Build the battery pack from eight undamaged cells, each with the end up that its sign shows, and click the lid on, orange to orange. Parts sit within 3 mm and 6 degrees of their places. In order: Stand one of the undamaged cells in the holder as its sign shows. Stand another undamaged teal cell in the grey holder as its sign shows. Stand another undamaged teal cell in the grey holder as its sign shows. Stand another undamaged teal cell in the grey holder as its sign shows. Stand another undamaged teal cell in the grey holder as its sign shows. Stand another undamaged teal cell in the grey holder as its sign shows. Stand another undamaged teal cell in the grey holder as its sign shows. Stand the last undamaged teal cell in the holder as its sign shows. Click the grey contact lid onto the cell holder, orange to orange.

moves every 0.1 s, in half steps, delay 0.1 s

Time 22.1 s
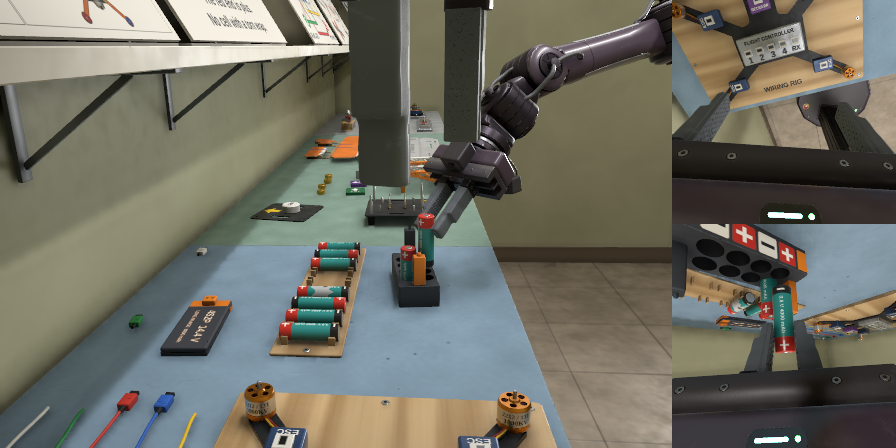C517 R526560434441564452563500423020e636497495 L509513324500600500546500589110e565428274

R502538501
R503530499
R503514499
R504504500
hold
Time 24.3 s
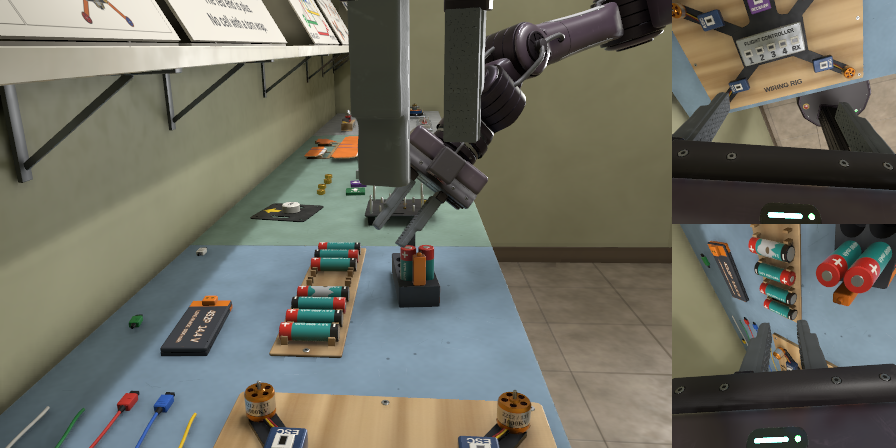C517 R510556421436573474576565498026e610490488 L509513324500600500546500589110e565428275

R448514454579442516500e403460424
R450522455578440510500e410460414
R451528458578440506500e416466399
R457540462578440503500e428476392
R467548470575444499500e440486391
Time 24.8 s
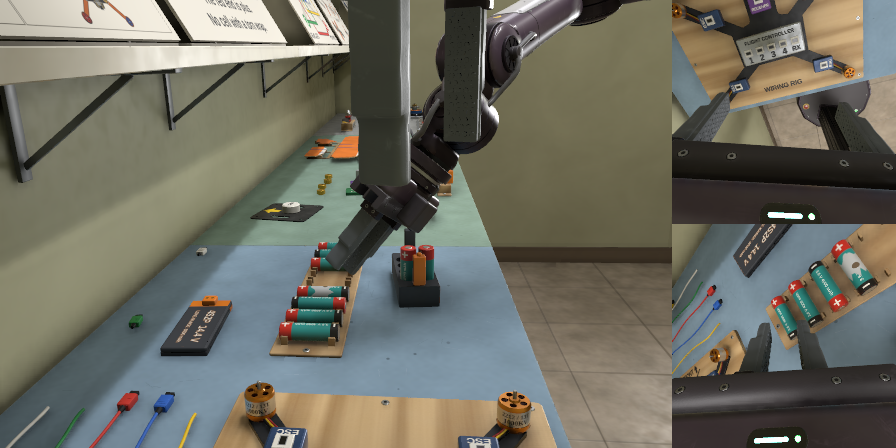C517 R495561408436577495544542579026e585480467 L509513324500600500546500589110e565428275

R483540482558458498500e461496418
R496526495534472498500e483502452
R503514502515486498500e492500479
R505504503504496500500
hold
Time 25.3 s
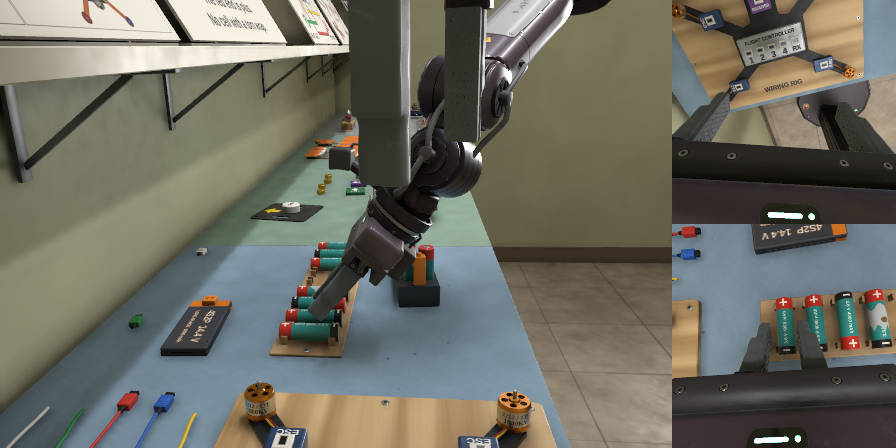C517 R489571404436577508512500599026e576477449 L509513324500600500546500589110e565427275

hold
hold
hold
hold
R506500499
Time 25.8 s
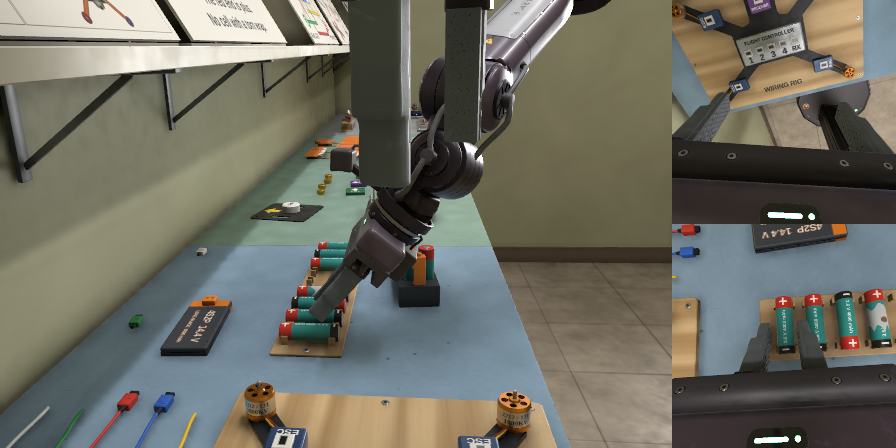C517 R490571404436576508512500599026e576477449 L509513324500600500546500589110e565428275

hold
hold
hold
R501510503500502500500
R500522504
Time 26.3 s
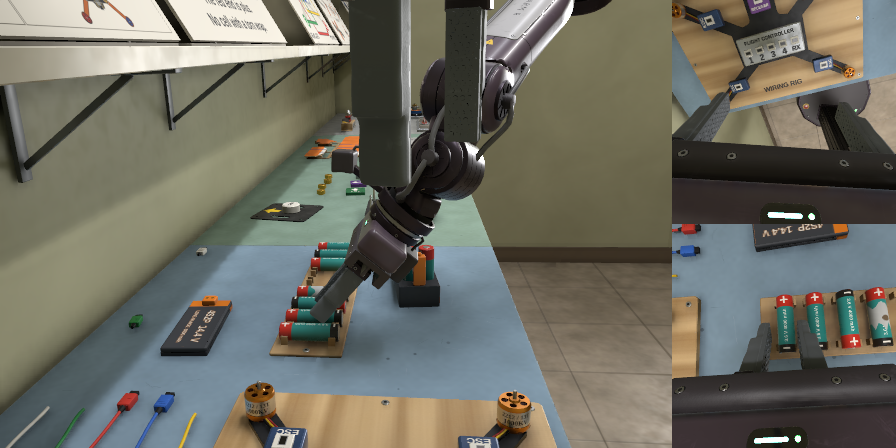C517 R490571404436577508512500599026e576478448 L509513324500600500546500589110e565428275

R501526503
R502522501
R504516500
R503508502500500500486
hold
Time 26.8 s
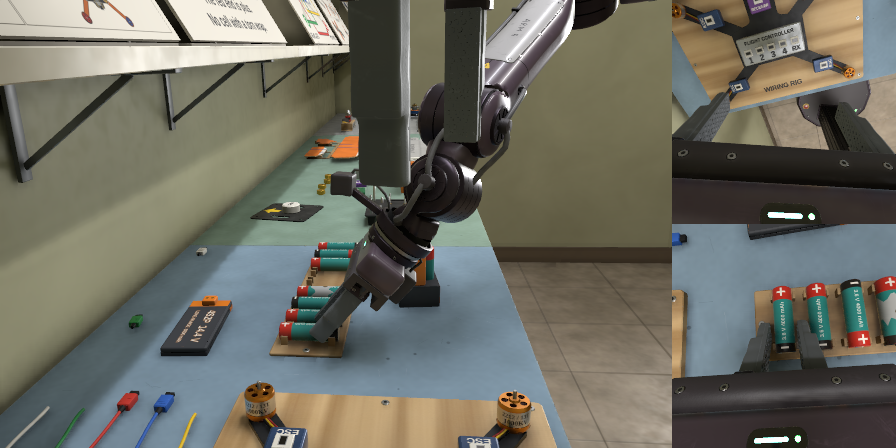C517 R490578404436577508513500599026e576482447 L509513324500600500546500589110e565428275

hold
R503498499
hold
hold
R503494499
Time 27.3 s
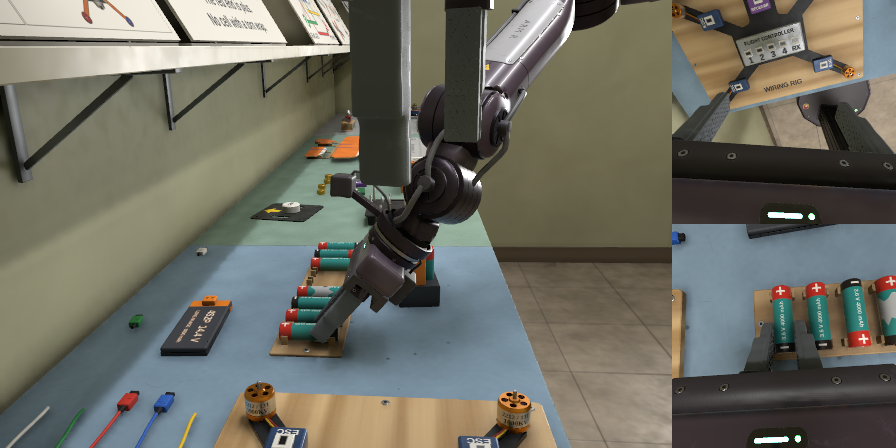C517 R490578404436577508513500599020e576482446 L509513324500600500546500589110e565428275

R503472499
R502450501496502500500
R506444506479510499500
R514446511463520496500
R526442530441534489500
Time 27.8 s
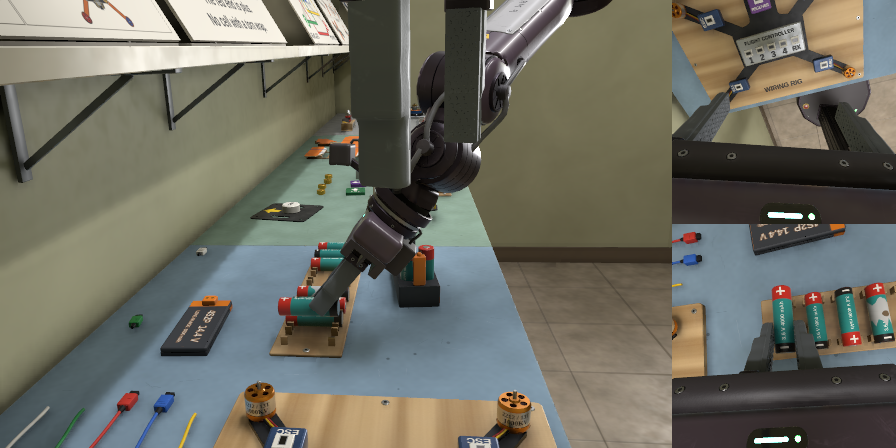C517 R490568404438578504518510598020e577478451 L509513323500600500546500589110e565428275

R538438549422544482500e562504609
R547444564417548475500e578510611
R555452571418550469500e584520596
R557462575421550461500e578524576
R559470576425548454500
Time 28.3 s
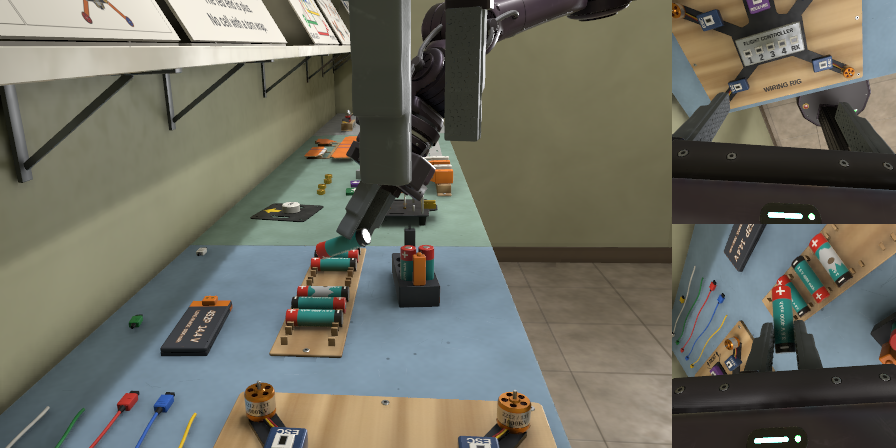C517 R501554420450581470562558553020e595479479 L509513324500600500546500589110e565428275

R560476579429548447500
R561480580433548440500
R561488580436544435500
R560494579442540434500
R544500558458530446500
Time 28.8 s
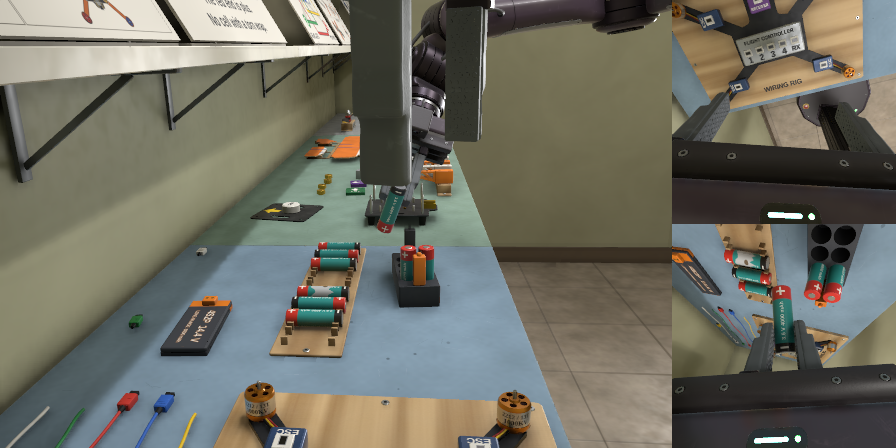C517 R517548441472573437596525486020e611484490 L509513324500600500546500589110e565428274

R530506532474518465500
R514508511487508483500
hold
hold
R504498500
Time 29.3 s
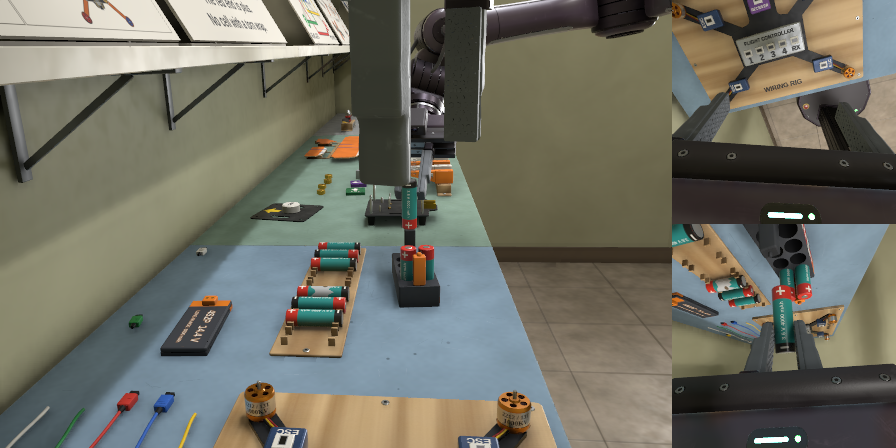C517 R522549448480567428596500472020e611486490 L509513324500600500546500589110e565428274

R504500498
R498504480498500499500
R492510463496502500500
R491520464
R497532477496500502500
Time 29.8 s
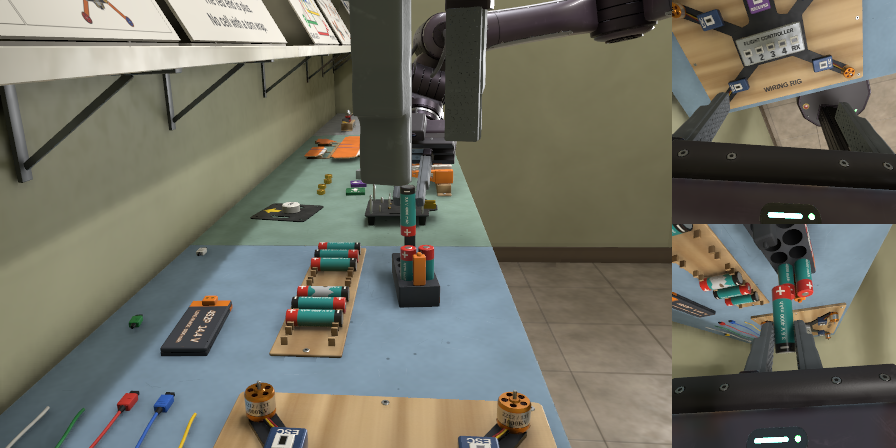C517 R520551443479565427596499472020e610488489 L509513324500600500546500589110e565428275

R499542490
R504550498
R504548500
R504544500
R503536499
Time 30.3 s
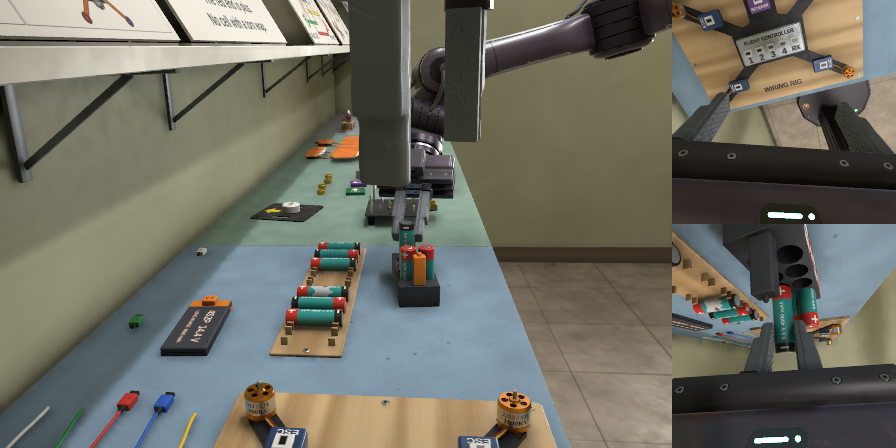C517 R520564441479564426596499472020e608493486 L509513324500600500546500589110e565428275

R503530499
R502516501
hold
R504498500
hold
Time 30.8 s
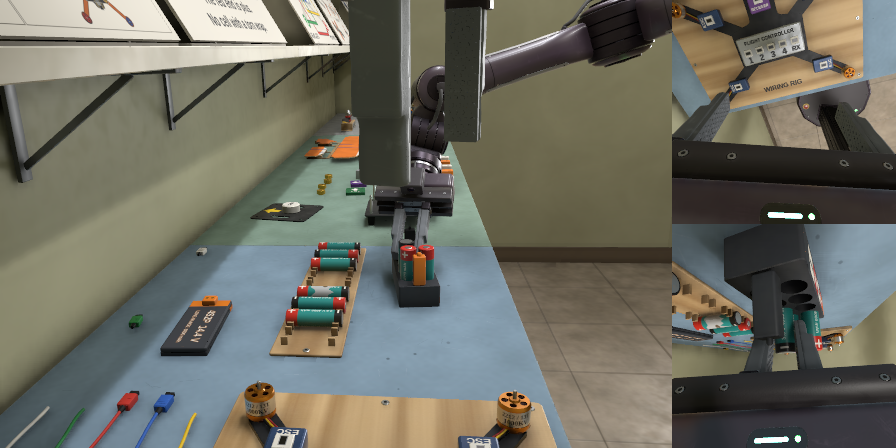C517 R520569441479564426596499472020e606496484 L509513324500600500546500589110e565428274

hold
hold
R503498499500500500510
R503498499500500500506
hold
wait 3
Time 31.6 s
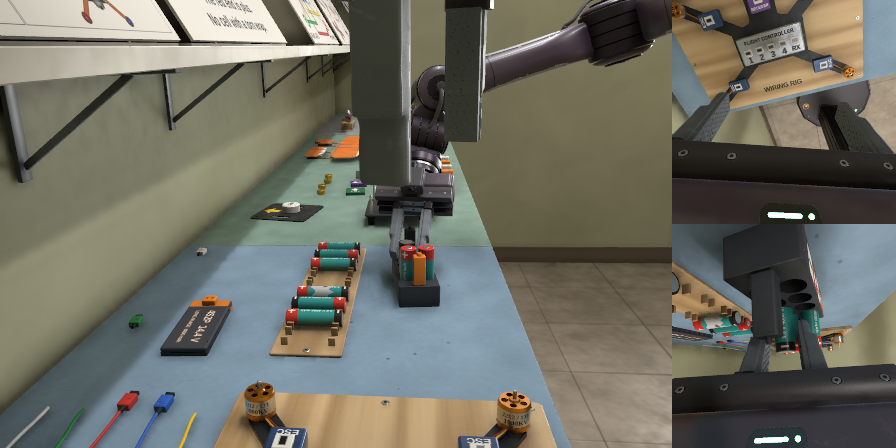C517 R520569441479564426596499472026e606496484 L509513324500600500546500589110e565428275

R503484502e497486501
R503460502
R499450497506496509500
R495456492518488525500
R483464482532478543500
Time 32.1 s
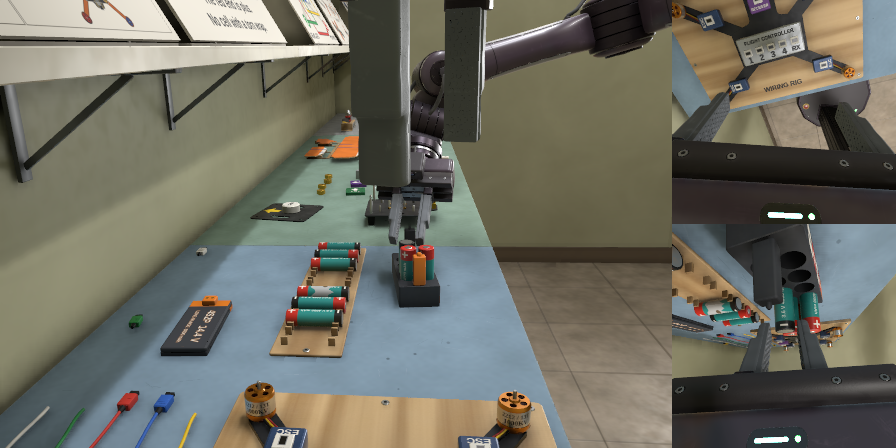C517 R519563441478565427596502473026e608492486 L509513324500600500546500589110e565428274

R465468465548468560500
R453478450559460564500
R446488446566456561500
R447500444569454556500
R447508444572454551500e440470461
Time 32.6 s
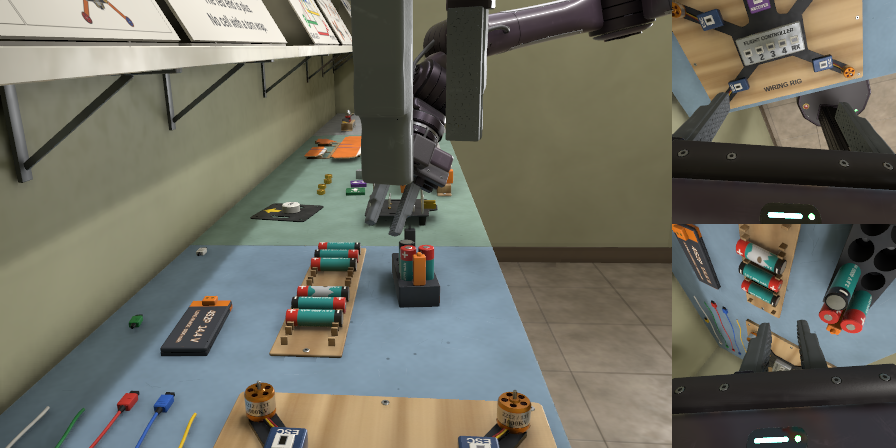C517 R509556430460578451583554518026e607486487 L509513324500600500546500589110e565428274

R450516448576452544500e431466448
R452524452580452537500
R458538458584452531500
R463550465586452524500
R473548479575460515500
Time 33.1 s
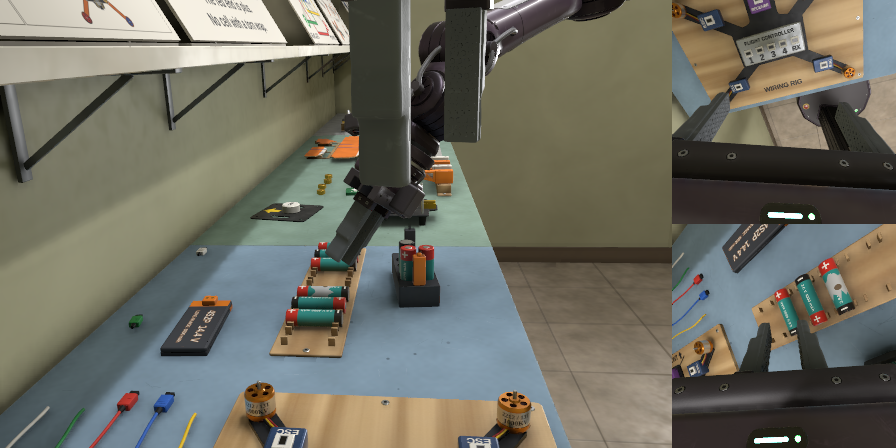C517 R495562416442581488536538585026e588479471 L509513324500600500546500589110e565428275

R488536493553474509500
R499522502528486503500
R505508503511494502500
hold
hold
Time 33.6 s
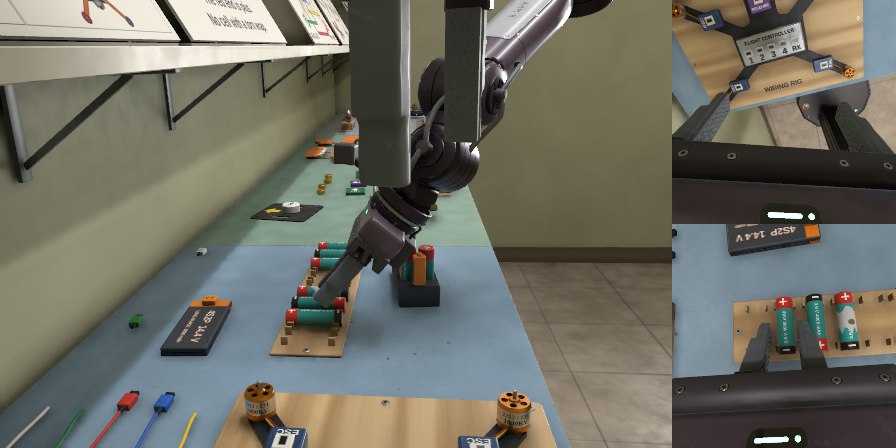C517 R491571413436576508512500599026e580478457 L509513324500600500546500589110e565428275

hold
R503514499498502499500
R502526501
R502528501
R502524501
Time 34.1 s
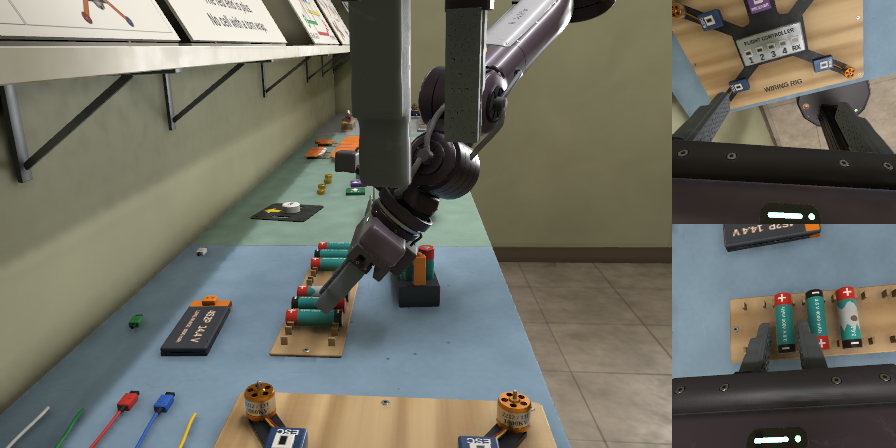C517 R491574413436577508513500599026e579480456 L509513324500600500546500589110e565428275

R504518500
R503508502500500500486
hold
R503498499
R503498499
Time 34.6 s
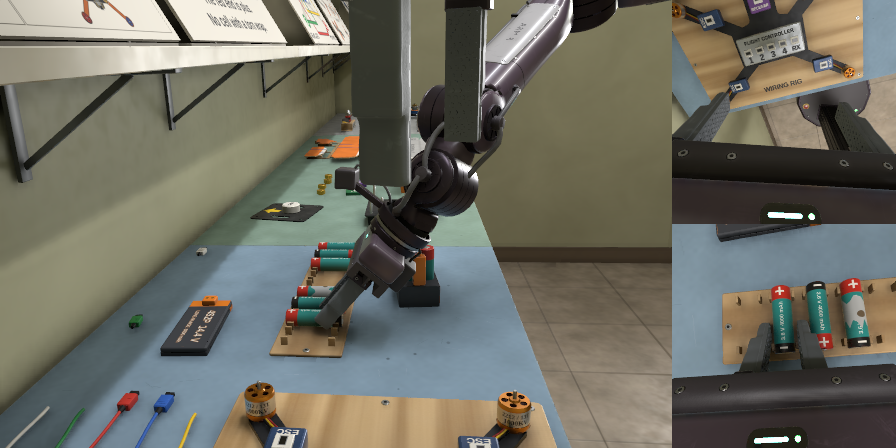C517 R491578413436577508513500599026e579483455 L509513324500600500546500589110e565428275

hold
hold
R503494499
R503472499
R503450499497502501500e500470504
R505444503483512501500
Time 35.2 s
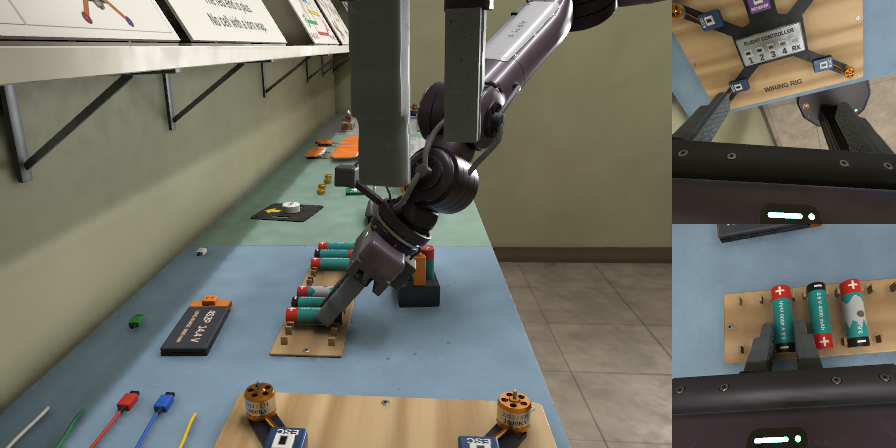C517 R491576413437577508513500599020e579481455 L509513324500600500546500589110e565428275

R509448505466526502500
R519440514445540502500
R533430523430552499500
R543430533423558495500
R552440541421558491500
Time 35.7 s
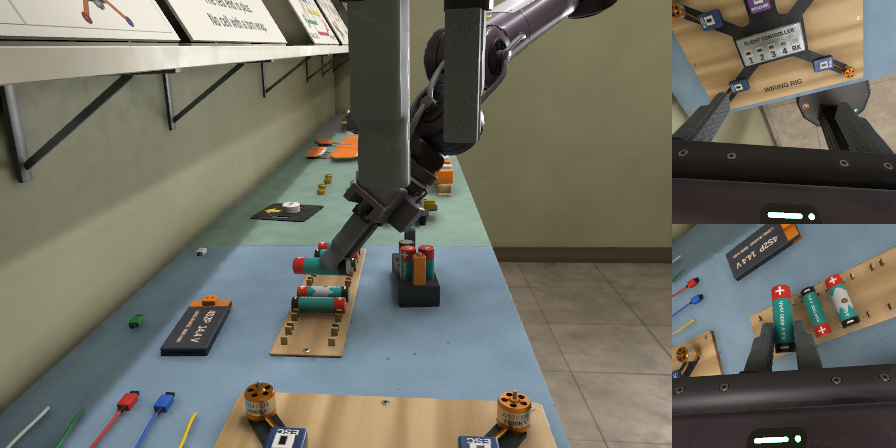C517 R494560416437577496541537583020e588479470 L509513324500600500546500589110e565428275

R561452547421556487500e588520578
R563460550423556483500
R566468552424556479500
R570478555424556475500
R570486555426554468500
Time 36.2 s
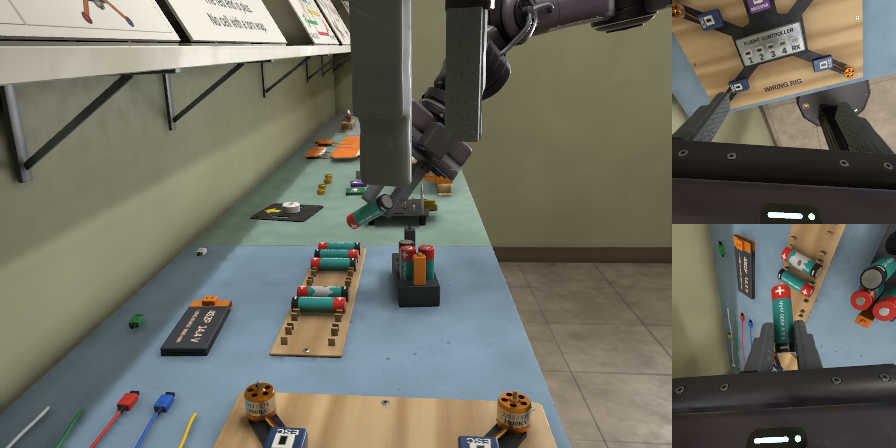C517 R510547428439575474576565508020e613484491 L509513324500600500546500589110e565428274

R570492555426552464500
R570504555427552462500
R566514552432550461500
R546520535449536469500e548504506
R525522517468522480500
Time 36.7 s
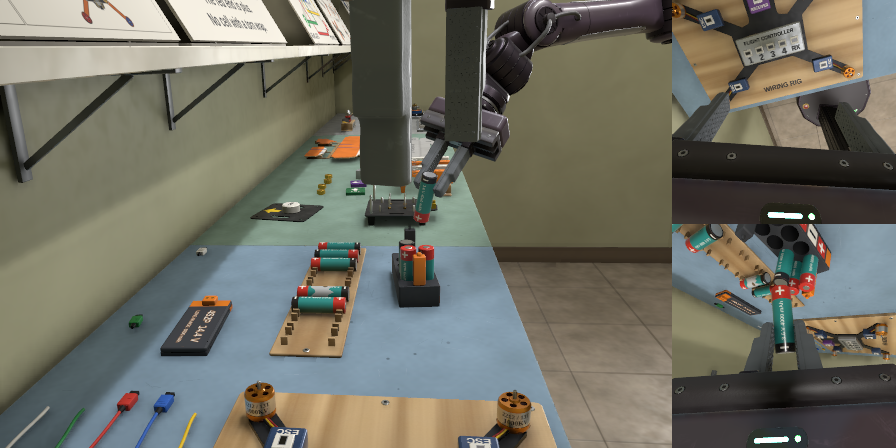C517 R529546443445569453575517437020e638489498 L509513324500600500546500589110e565428275

R509514505485510491500
hold
hold
R503498499500500500500
R500498496
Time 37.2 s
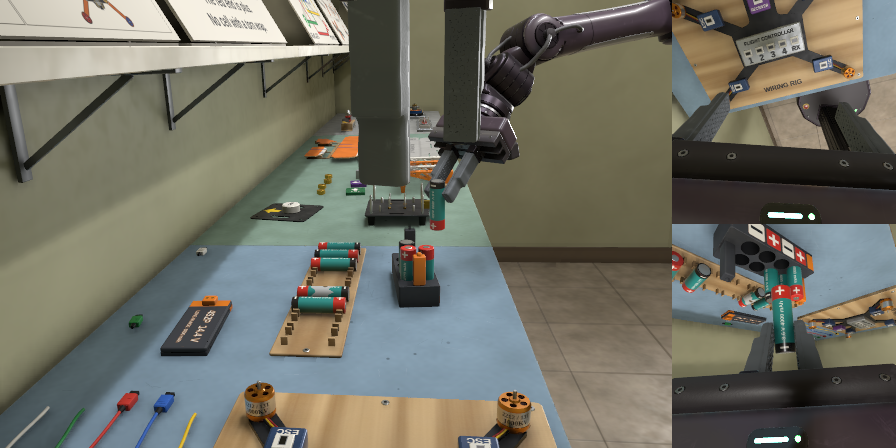C517 R531550446446567448569500428020e641490498 L509513324500600500546500589110e565428275

R487502483497502501500
R475510473496502502500
R476522474496500502500
R485532482
R496542491499500502500
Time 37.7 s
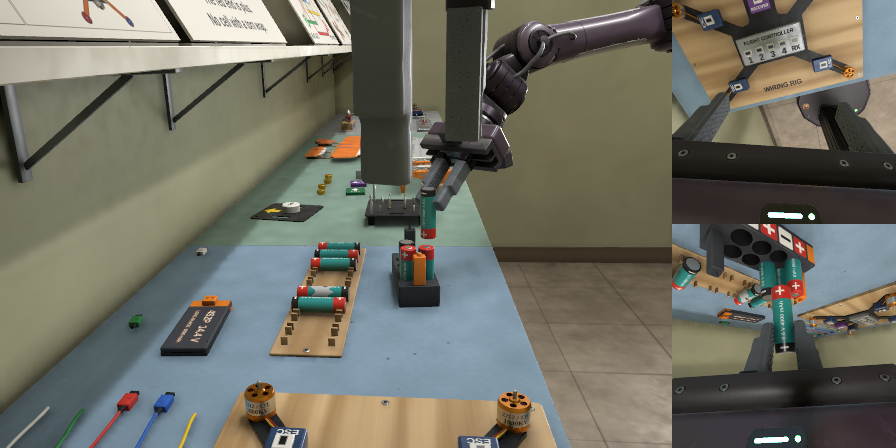C517 R527552441446565447569498427020e637493497 L509513324500600500546500589110e565428275

R501548498
R503548499
R502544501
R502538501
R503530499500500500490
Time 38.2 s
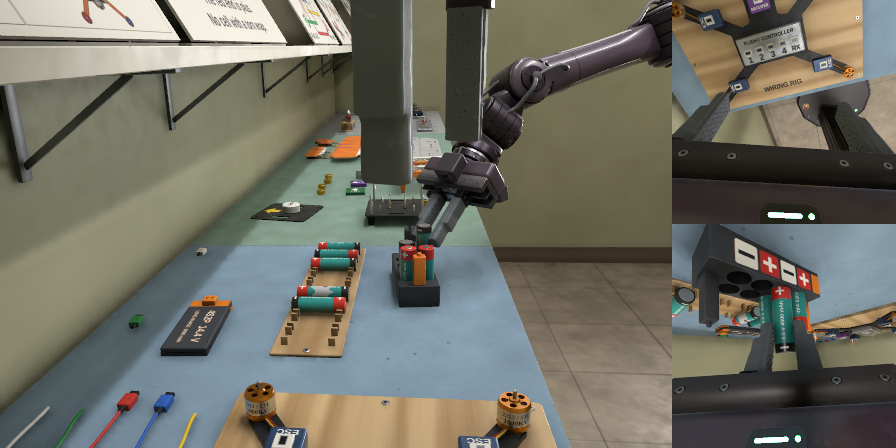C517 R526565440445564447569498427020e635498495 L509513324500600500546500589110e565428275

R504516500
hold
hold
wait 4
R502496501
hold
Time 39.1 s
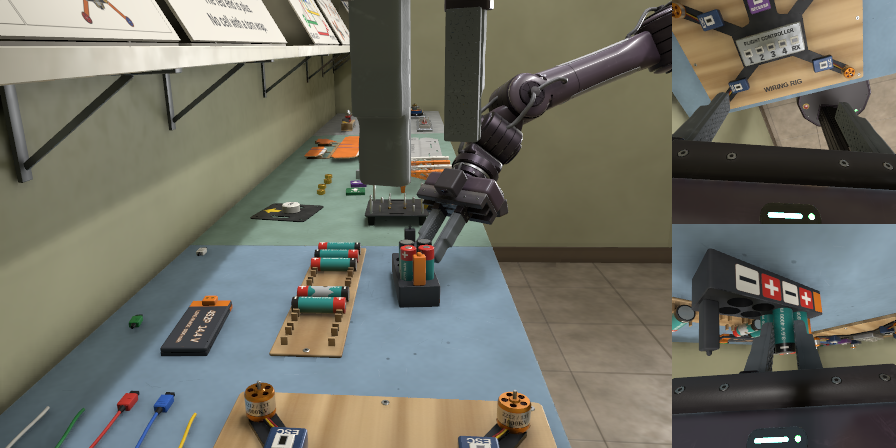C517 R526569440445564447569499427020e634500494 L509513324500600500546500589110e565428275

hold
hold
R502498501500500500510
R502498501500500500506
hold
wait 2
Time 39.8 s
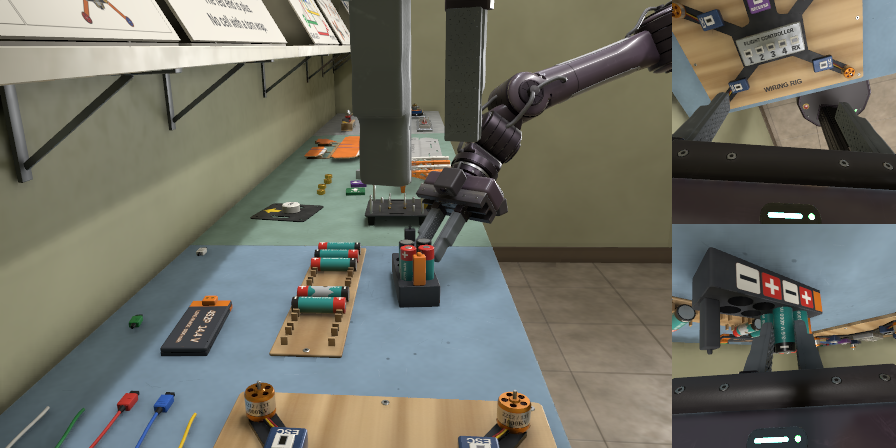C517 R526569440445564446569498428028e634500494 L509513324500600500546500589110e565428275

hold
R503496499
R503474499
R503452499503498502500
R498452499514490511500e498474508
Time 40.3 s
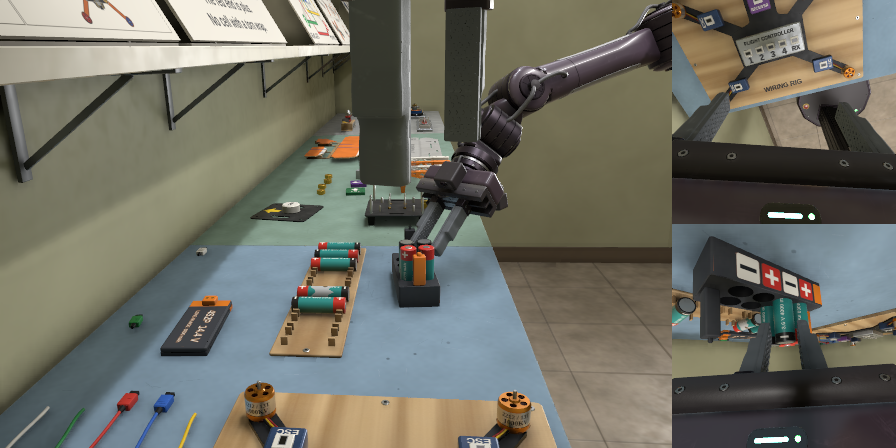C517 R526565440445564447569499428026e634499495 L509513324500600500546500589110e565428275

R491464495531480522500
R475470487551466531500
R460472478566456538500
R451478470573450538500
R447488468577448535500
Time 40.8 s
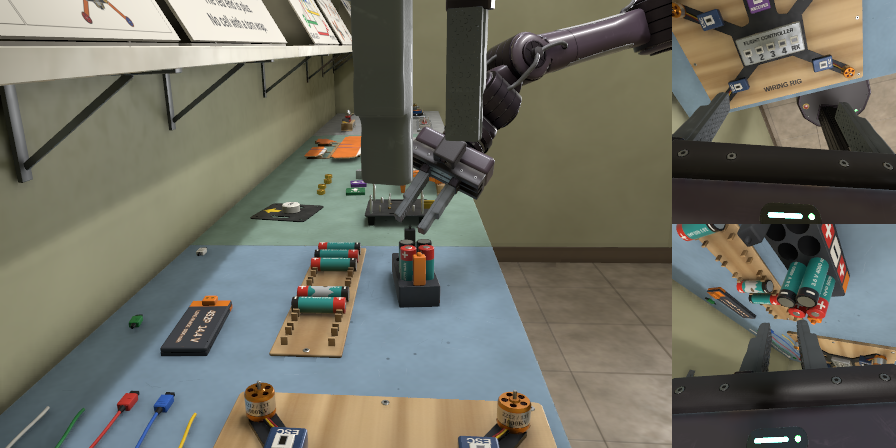C517 R519556437441570459580544460026e629493495 L509513324500600500546500589110e565428275

R444496468577448531500e415470474
R446504469578446526500
R448510470577444524500
R450516471577444519500
R451524472579444513500
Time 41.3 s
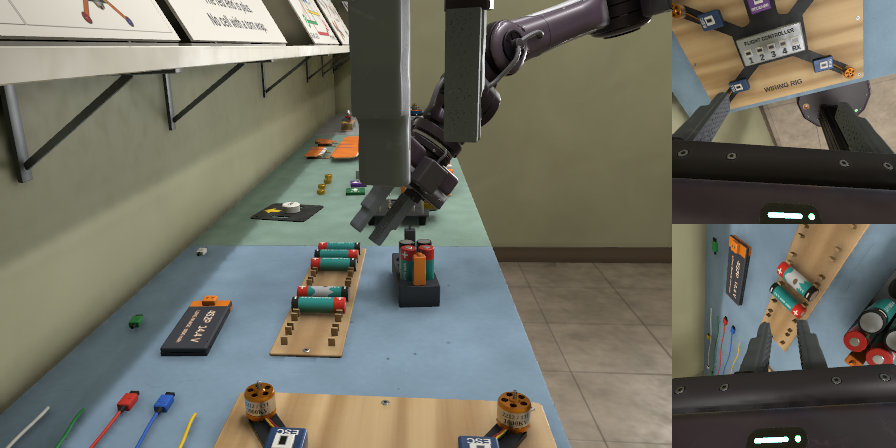C517 R503558428437576482564564544026e607486487 L509513324500600500546500589110e565428275

R456532476581444510500
R465542481578442506500e425472423
R473546486574444501500
R484536495557458500500
R497524501536476499500
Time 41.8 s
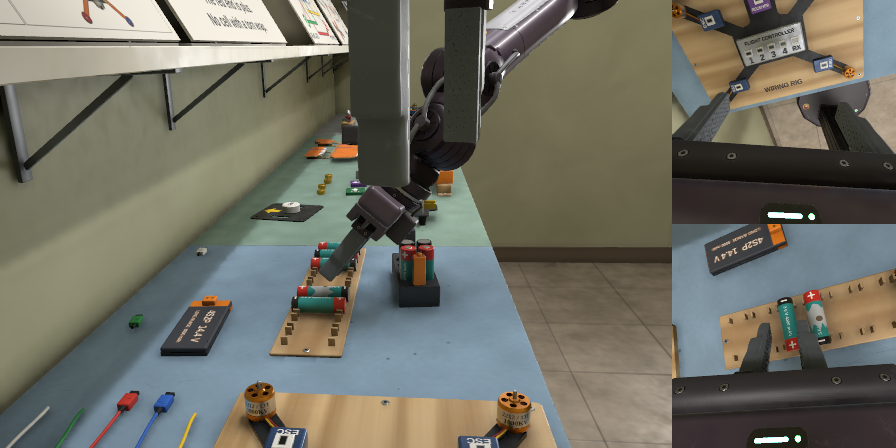C517 R492568422437577504520512597026e586478468 L509513324500600500546500589110e565428275

R503512502517488499500
R504504500504496500500
hold
R504498500
R504500500
R503510502
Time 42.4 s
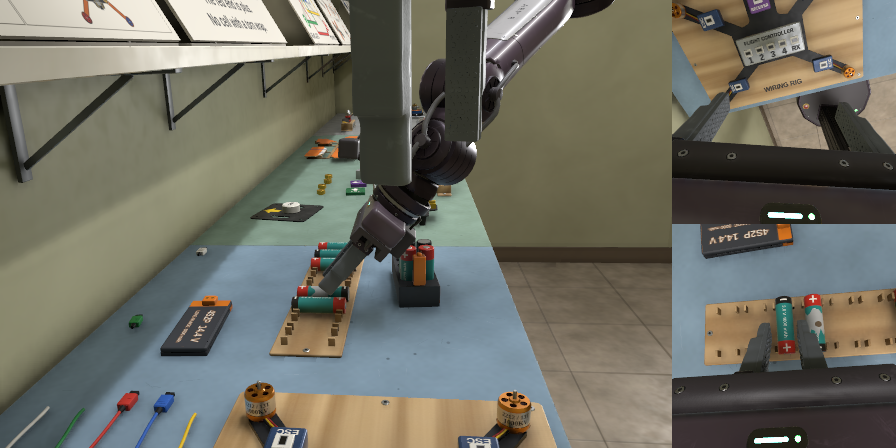C517 R492571422436577508512500599026e583478463 L509513324500600500546500589110e565428275

R503522502500502500500
R503528502
R503524499
R503516499
R503508502500500500486
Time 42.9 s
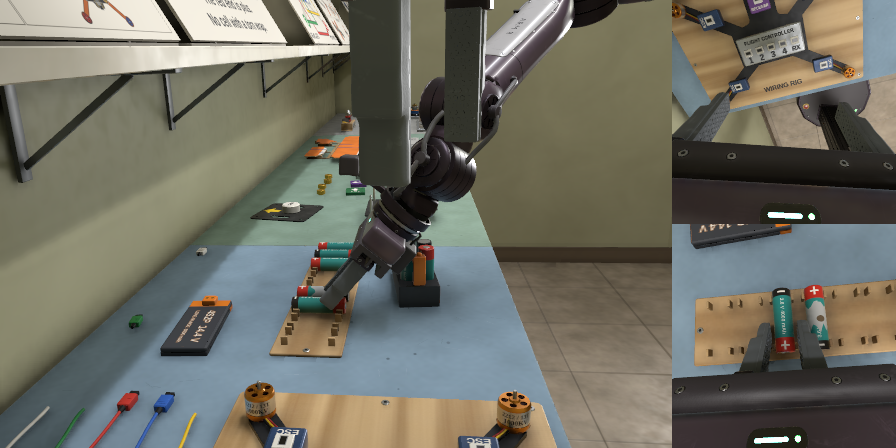C517 R492577423436577509513500599026e583481462 L509513324500600500546500589110e565428275

hold
hold
R503498499
R502494501
R502472501
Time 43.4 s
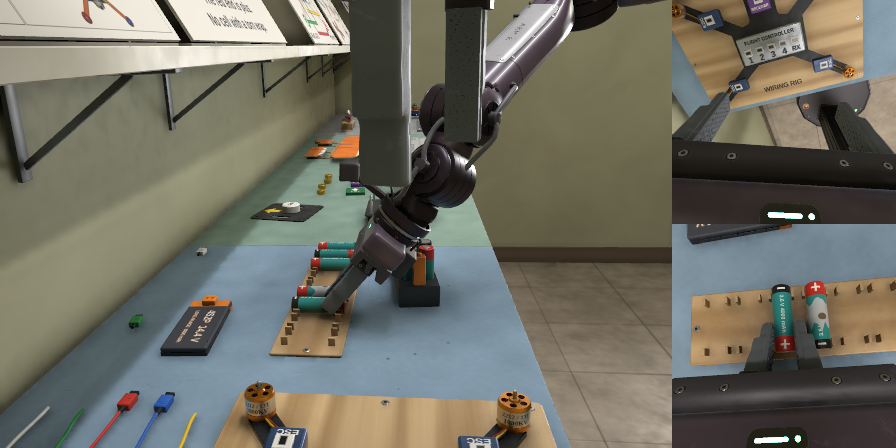C517 R492578423437577509513500599020e583482462 L509513324500600500546500589110e565428274

R503450499497502501500
R506446501482510498500
R511452505461520495500
R520446517438532490500e546498563
R532440532423544483500e559500572
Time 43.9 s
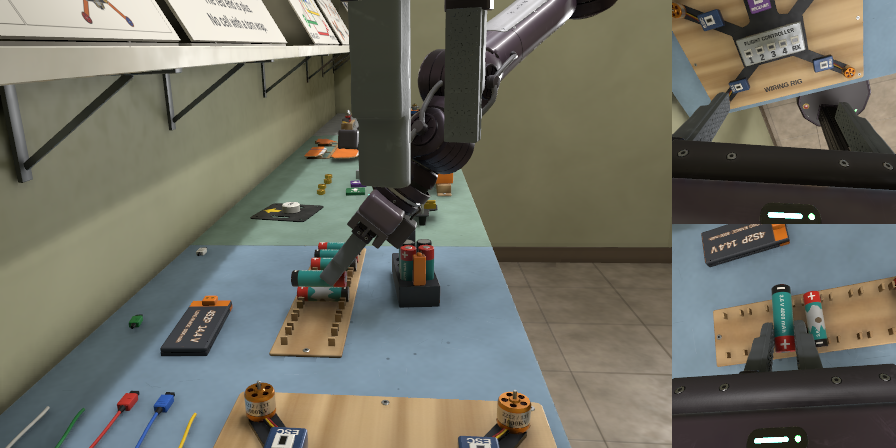C517 R493567423438579502521514597020e586478468 L509513324500600500546500589110e565428274

R542442542417548475500
R550450549418548469500
R554460554422550462500
R555466555425550454500
R557474556429548447500
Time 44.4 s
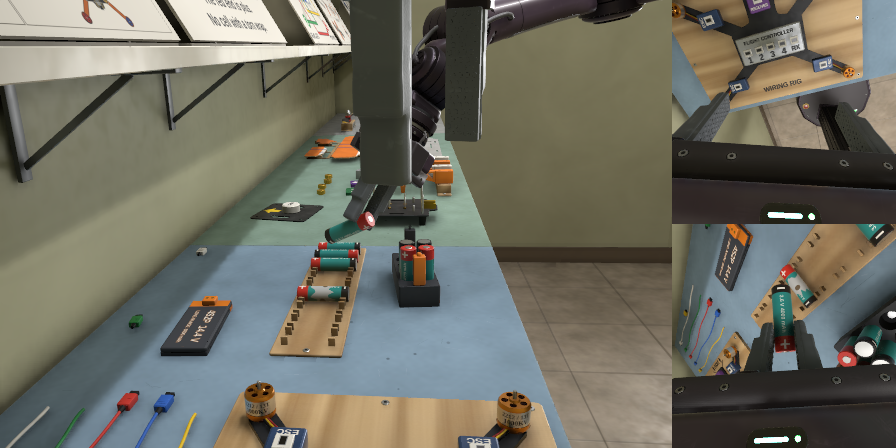C517 R504553434452581467567559546020e605481487 L509513324500600500546500589110e565428274

R559480560432546442500
R560486563436544435500
R557492561442540434500
R542498542458530446500
R527506521474518465500 L503498499
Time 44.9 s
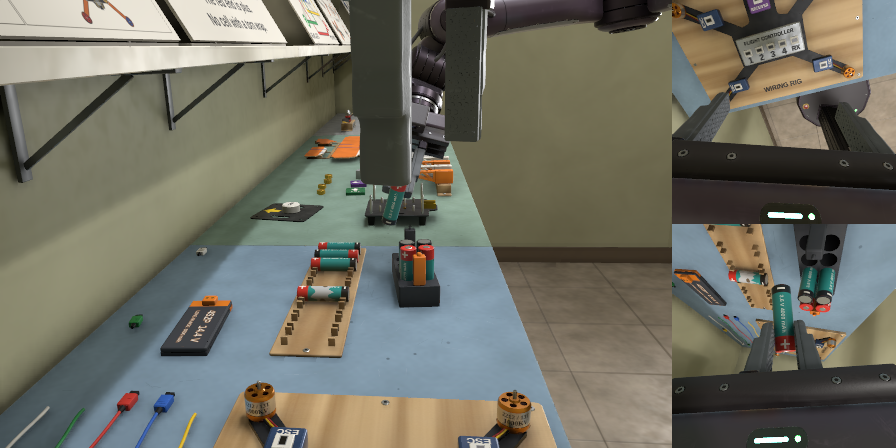C517 R519548451474571435597519482020e612484490 L509513324500600500546500589110e565428274

R515506507487508483500
hold
hold
hold
hold
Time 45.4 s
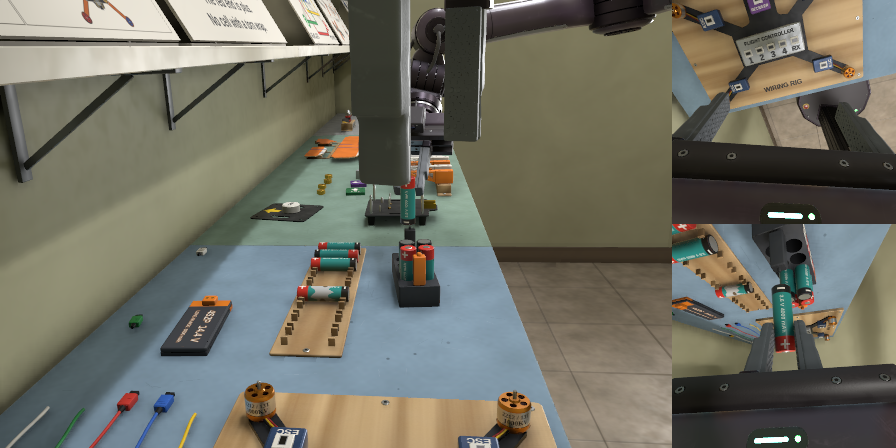C517 R522549454480567428596500472020e610485489 L509513324500600500546500589110e565428274

hold
hold
R503500499
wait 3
R498502480498502499500 Le498506508
R492508460495502497500
R492520463494502499500
